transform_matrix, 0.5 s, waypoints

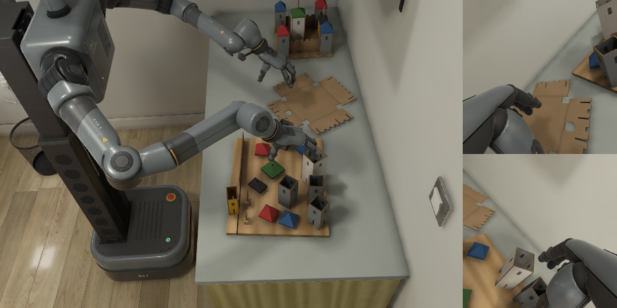R 675 -285 223, 1 1 -100, 98 20 1, 96, tips 17 -13 122, 29 106 123, 6 107 125, -18 107 121. L 670 135 137, 1 0 -100, -95 32 -1, 96, tips 17 13 122, 29 -106 123, 6 -107 125, -18 -107 121. Base. Camera 555 -1107 1232, -4 64 -77, 100 -3 -8
right matrix: -0.199 0.980 0.010 0.675 0.980 0.199 0.007 -0.285 0.005 0.011 -1.000 0.223; gripper: 0.096; thumb: 0.017 -0.013 0.122; index: 0.029 0.106 0.123; middle: 0.006 0.107 0.125; ring: -0.018 0.107 0.121
left matrix: -0.318 -0.948 0.006 0.670 -0.948 0.318 -0.001 0.135 -0.001 -0.006 -1.000 0.137; gripper: 0.096; thumb: 0.017 0.013 0.122; index: 0.029 -0.106 0.123; middle: 0.006 -0.107 0.125; ring: -0.018 -0.107 0.121
base: 0.000 0.000 0.000

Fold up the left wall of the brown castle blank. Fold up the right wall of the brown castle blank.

right matrix: -0.203 0.979 0.009 0.676 0.979 0.203 0.006 -0.283 0.004 0.011 -1.000 0.223
left matrix: -0.318 -0.948 0.006 0.670 -0.948 0.318 0.000 0.138 -0.001 -0.006 -1.000 0.138
base: 0.055 0.005 0.171
